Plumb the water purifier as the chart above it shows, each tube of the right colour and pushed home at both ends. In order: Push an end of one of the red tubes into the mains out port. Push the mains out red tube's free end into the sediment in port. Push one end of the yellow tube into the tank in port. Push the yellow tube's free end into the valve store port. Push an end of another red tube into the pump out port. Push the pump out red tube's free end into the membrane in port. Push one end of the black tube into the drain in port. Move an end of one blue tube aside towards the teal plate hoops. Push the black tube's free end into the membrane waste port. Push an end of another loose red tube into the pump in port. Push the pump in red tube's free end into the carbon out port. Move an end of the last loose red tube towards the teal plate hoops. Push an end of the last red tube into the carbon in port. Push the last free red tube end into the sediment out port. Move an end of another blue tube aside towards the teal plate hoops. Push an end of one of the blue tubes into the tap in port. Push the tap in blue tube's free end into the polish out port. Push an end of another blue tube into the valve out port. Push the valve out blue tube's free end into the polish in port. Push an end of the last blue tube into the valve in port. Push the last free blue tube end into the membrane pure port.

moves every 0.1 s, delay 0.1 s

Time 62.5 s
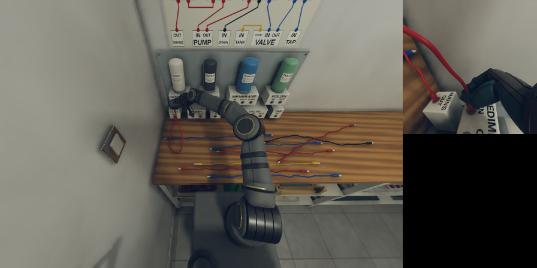C552 R462633406485584553401483498001t517532603i520544605m506547604e543585323 E500552

R501490496t497490500i500509500
R503480491t499496500
R507475479497504501500
R512476465493509501500
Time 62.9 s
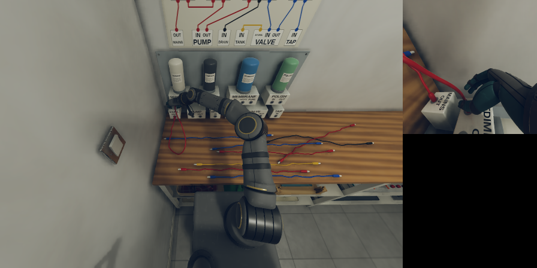C552 R462630404485584553401483498026t513520604i520558605m506559605e544581321 E500552

R515482456490512502500
R517489453489514502500
R515495461490512501500
R511497470492509500500
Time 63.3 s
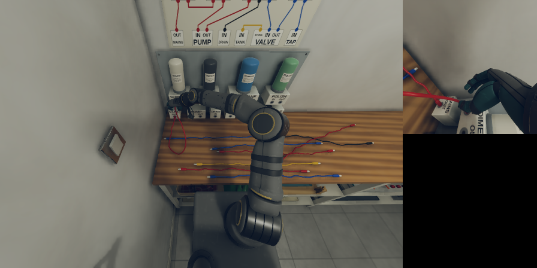C552 R467623389489588546403481514026t512520604i520558605m506559605e549565311 E500552

R506498483495505500500
hold
hold
hold
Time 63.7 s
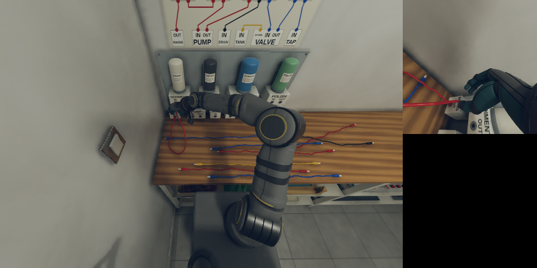C552 R470622381493591540404482523026t512520604i520558605m506559605e549558303 E500552

hold
R501500500
B500497500
B500487500
B500473500
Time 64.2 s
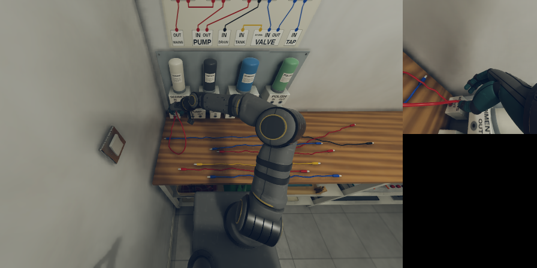C552 R470622381493591540404483523026t512520604i520558605m506559605e550558303 E500552

B500459500
B501448500
B501442500
B501442500
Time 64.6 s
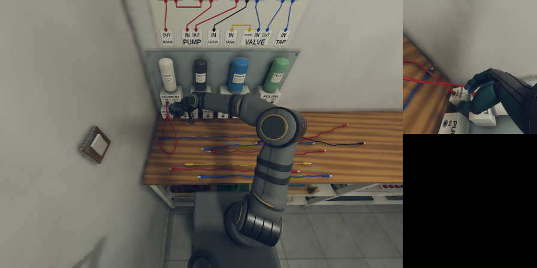C552 R471622381493591540404483523026t512520604i520558605m506559605e550558303 E500552

B500445500
B500453500
B500465500
B500479500
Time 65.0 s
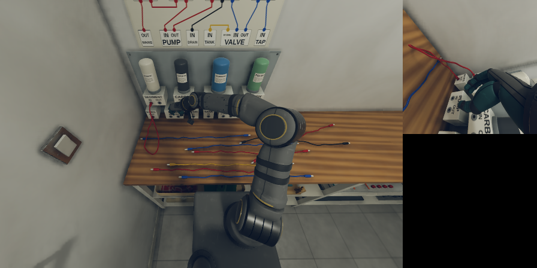C552 R470622381493591540404482523026t512520604i520558605m506559605e548559303 E500552

hold
hold
hold
hold
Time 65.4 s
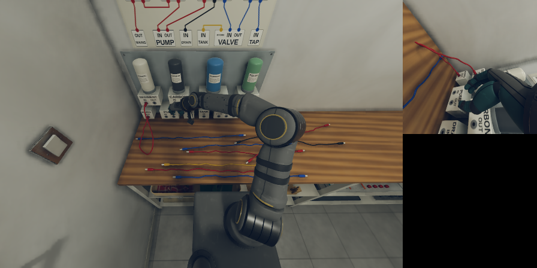C552 R470622381493591540404482523026t512520604i520558605m506559605e549559304 E500552

hold
R500503496498503502500
R499508492496506504500
R499514486494510507500
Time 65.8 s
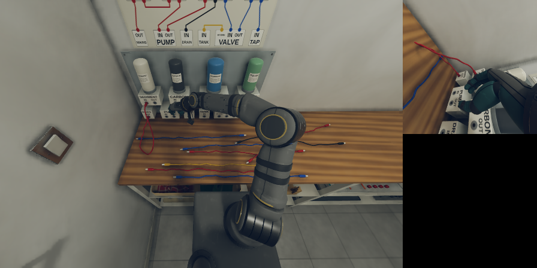C552 R470622380493592539405482524026t512520604i520558605m506559605e549558303 E500552

R500517483493513508500
R500520480492515510500
R499521479491516510500
R499522478490516510500
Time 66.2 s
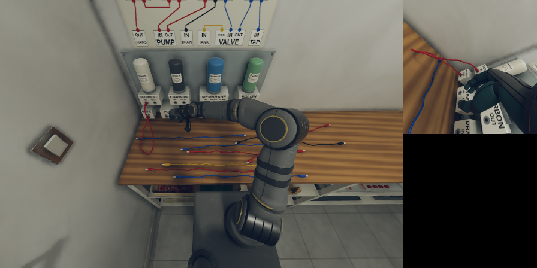C552 R469629374489594533412476540026t512520604i520558605m506559605e548556300 E500552

R499522478490516510500
R499522478491517511500
R499522478491517511500
R500522478491516510500
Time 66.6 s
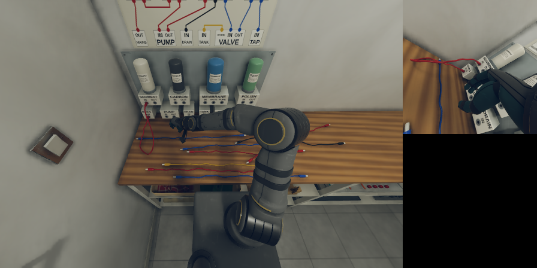C552 R468637366482595524426471561026t512520604i520558605m506559605e545554298 E500552

R499522478490516510500
R499522478490516510500
R499523477491516511500
R499523477491516511500
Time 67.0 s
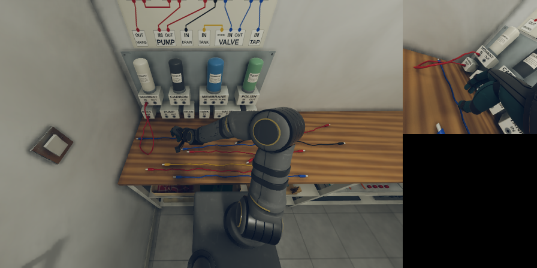C552 R467646357474595517445471579026t512520604i520558605m506559605e543554299 E500552

R499523477491516510500
R499523477491516510500
R499524475491516511500
R499524472492516511500e497521523
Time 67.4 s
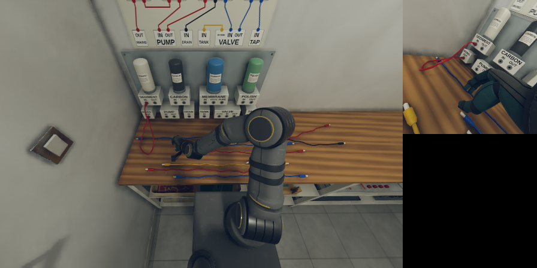C552 R467654348464592513467475591026t512520604i520558605m506559605e542558303 E500552

R498524471494515510500
R498521473496512508500
R498517477498508506500
R500510486500504504500
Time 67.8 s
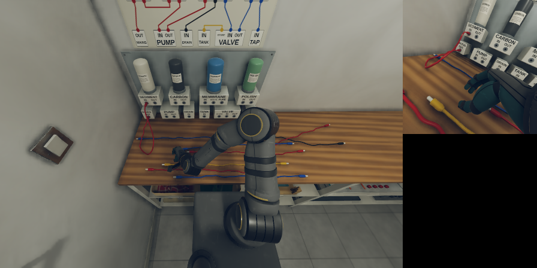C552 R465663338454588513488480597026t512520604i520558605m506559605e539566312 E500552

R500504494500502502500
hold
hold
hold
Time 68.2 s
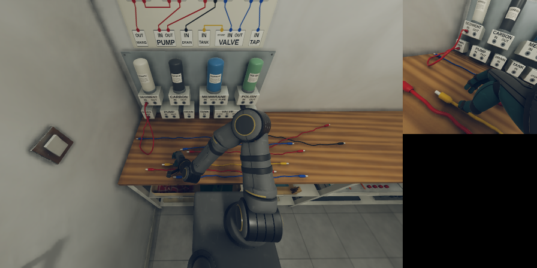C552 R465666334452586514493480598026t512520604i520558605m506559605e538569314 E500552

hold
hold
R501500501
hold
R501500501
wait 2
R492505499500501500500t500503500i500499500m500498500
R483510498500503500500t501514497i499494499m499493498
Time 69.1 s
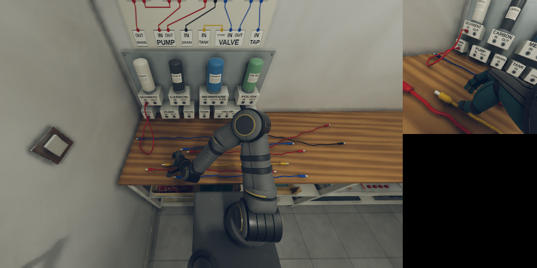C552 R465666334452586514493480598026t512520604i520558605m506559605e538569314 E500552

R477514497500504500500t500503500i500498500m500498500
R478516496500504500500t501513496i499493498m499493497
R485516497t500494502i501502501m500502501
R493515498
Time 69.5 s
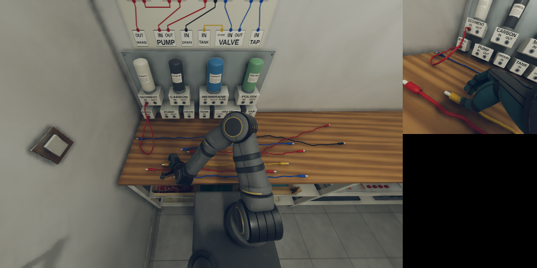C552 R458671334452586516497480598014t513528603i520554605m505554604e530576317 E500552

hold
R501504500
Rt498494501
Rt497493501
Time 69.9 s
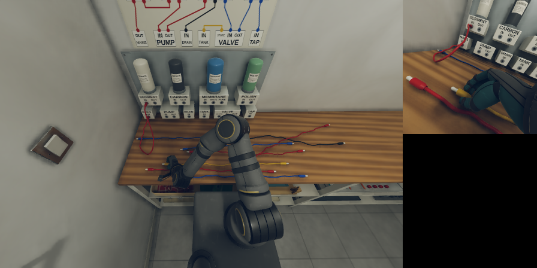C552 R456674333452586517498480598017t515527604i520556606m505556605e527580319 E500552

Rt497492501
Rt497498501i500496500m500497500
Rt497501501i500493500m500495500
Rt498501501m500495500
Rt498502501i500495500m500495500
Rt498501500i499496499m500498499
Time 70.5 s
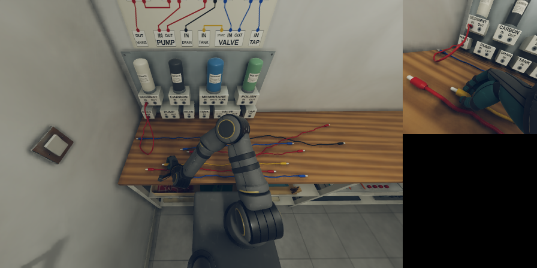C552 R456674333452586517498480598012t515528604i521552606m505553606e527579319 E500552

Rt499509496i498492497m500495497
Rt500517493i497489496m500491496
Rt500520492i498488496m499491496
hold
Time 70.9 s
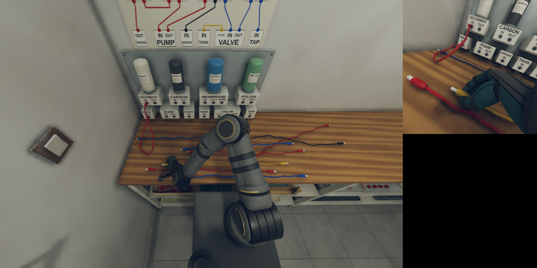C552 R456674333452586517498480598010t515529604i520550606m506551605e527580319 E500552

hold
hold
R502491504500501500500
R505480507499503500500
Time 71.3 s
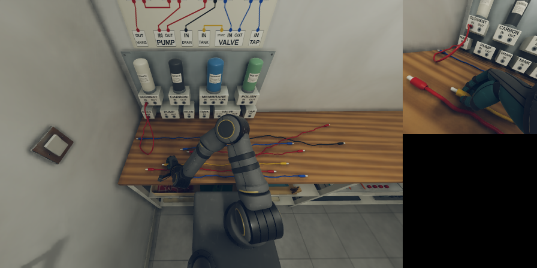C552 R456674333452586517498480598009t515529604i521550606m505551605e527580319 E500552

R511470513499509501500t501515494i498491496m500493497e515477489
R516466517498515501500t501512495i498493497m501494497e517476487
R519464521498519501500e516476486
R520464523498521501500i498494498
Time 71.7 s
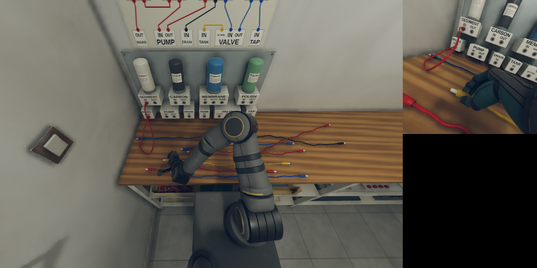C552 R459665337454586520508481598009t514529604i521549605m505551605e532572315 E500552

R521465523498522502500m499495498
R521466524498522502500
R521468524497522502500
R522470525498522502500
